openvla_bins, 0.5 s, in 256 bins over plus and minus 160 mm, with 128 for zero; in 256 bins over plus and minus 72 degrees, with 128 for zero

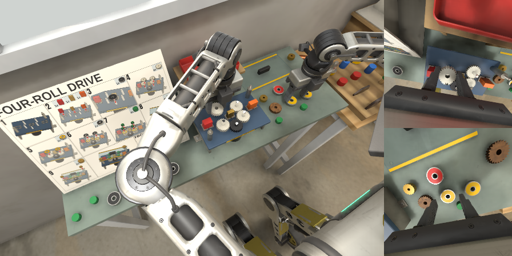R 356 -113 696, 4 46 89, 94 -31 12, 53. L 71 -64 602, 3 46 89, 91 -37 16, 38. Camera 624, -4 -46 -89

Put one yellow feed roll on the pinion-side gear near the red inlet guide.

128 128 128 128 128 128 122 132 127 131 128 128 127 64
